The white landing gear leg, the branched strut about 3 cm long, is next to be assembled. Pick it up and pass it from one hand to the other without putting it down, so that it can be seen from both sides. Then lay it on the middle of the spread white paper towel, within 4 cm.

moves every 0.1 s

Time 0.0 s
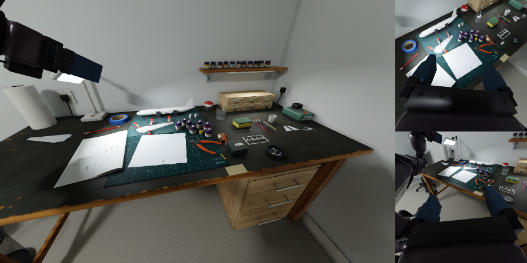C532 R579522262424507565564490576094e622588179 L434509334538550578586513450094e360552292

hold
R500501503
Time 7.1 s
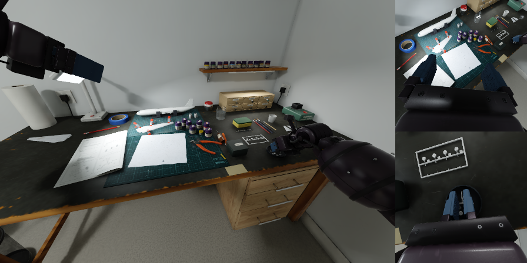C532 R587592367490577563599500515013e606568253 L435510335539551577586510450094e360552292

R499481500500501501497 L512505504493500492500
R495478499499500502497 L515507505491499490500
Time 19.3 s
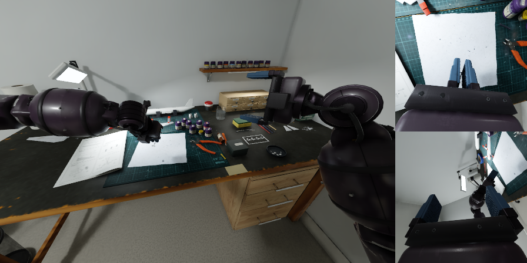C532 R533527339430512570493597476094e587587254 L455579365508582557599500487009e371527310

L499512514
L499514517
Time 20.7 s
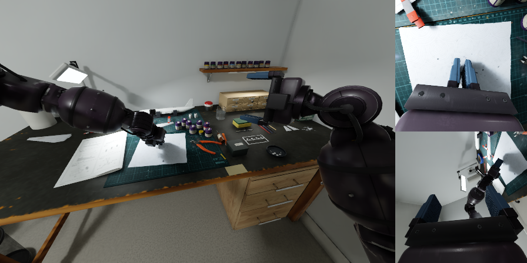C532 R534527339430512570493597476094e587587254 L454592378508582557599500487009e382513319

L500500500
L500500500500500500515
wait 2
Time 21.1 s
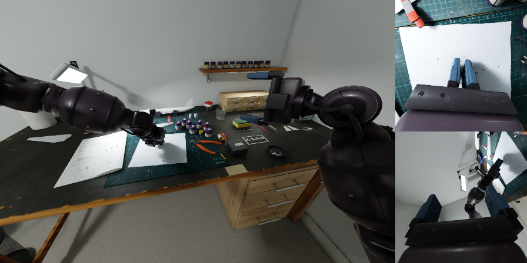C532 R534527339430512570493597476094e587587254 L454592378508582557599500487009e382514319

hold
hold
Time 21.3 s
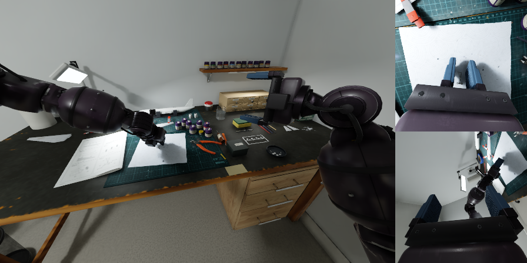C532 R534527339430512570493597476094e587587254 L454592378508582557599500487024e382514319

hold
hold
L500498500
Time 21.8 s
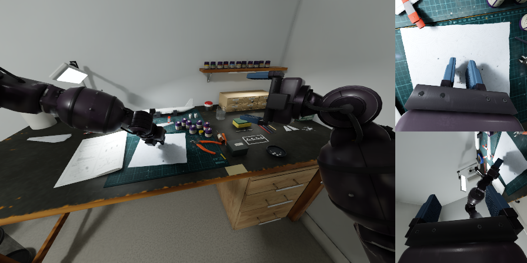C532 R534527339430512570493597476094e587587254 L454592378508582557599500487024e381515318

L500487497500500500540
L500481494500500500540
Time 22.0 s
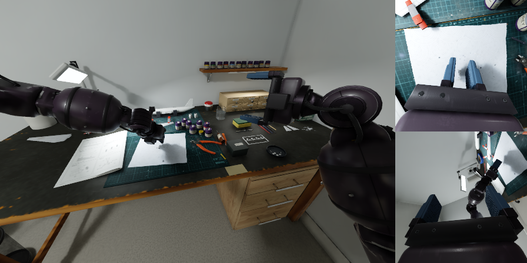C532 R534527339430512570493597476094e587587254 L454588377508582557599500487024e378518317

L500477490500500500540
L498473484500500500540
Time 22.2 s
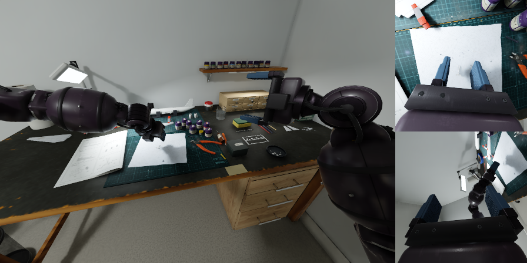C532 R534527339430512570493597476094e588587254 L454583375508582557599500487051e375523314

L497470480500500500526
L496468476
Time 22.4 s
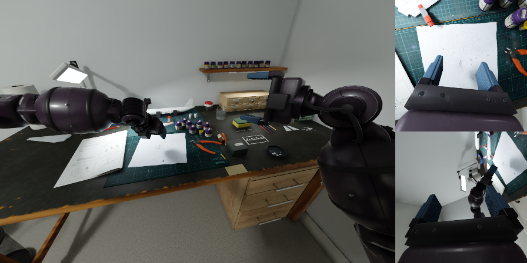C532 R534527339430512570493597476094e588587254 L453577370508582557599499487070e371528311

L497469475
L498472477
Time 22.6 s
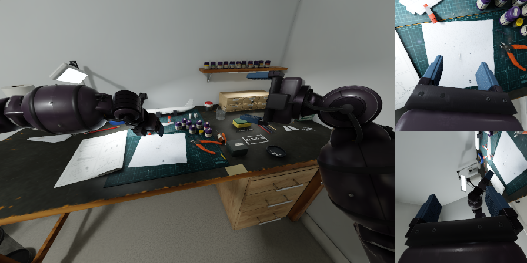C532 R534527339430512570493597476094e587587254 L452570365508582557599499487070e368532308

L498476481
L499483487
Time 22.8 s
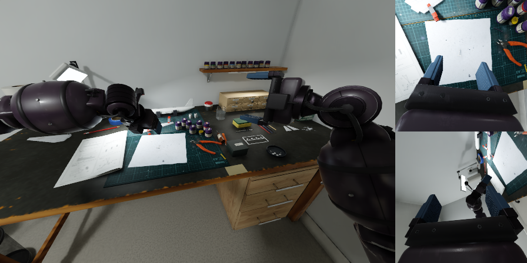C532 R534527339430512570493597476094e587587254 L452566361508582557599500487070e367533306

L499489491
hold
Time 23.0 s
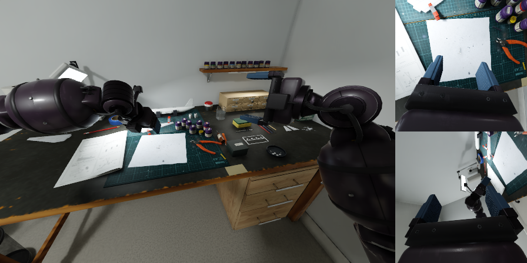C532 R534527339430512570493597476094e587587254 L452564360508582557599500487070e367534306

hold
L500500500
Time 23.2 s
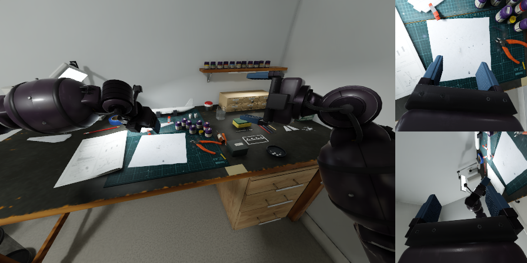C532 R534527339430512570493597476094e587587254 L452564360508582557599500487070e367534306

hold
hold
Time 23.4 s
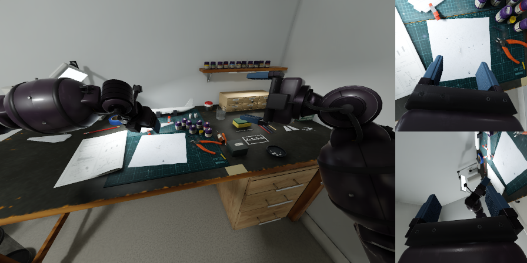C532 R534527339430512570493597476094e587587254 L452564360508582557599500487070e367534306

hold
hold
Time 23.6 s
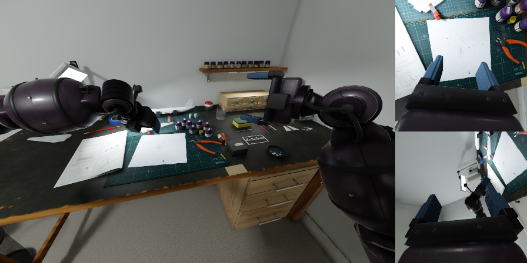C532 R534527339430512570493597476094e587587254 L452564360508582557599500487070e367534306

hold
hold
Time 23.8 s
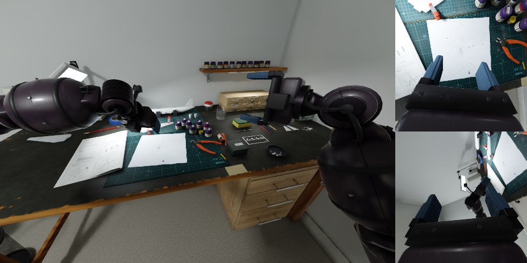C532 R534527339430512570493597476094e587587254 L452564360508582557599500487070e367534306

done
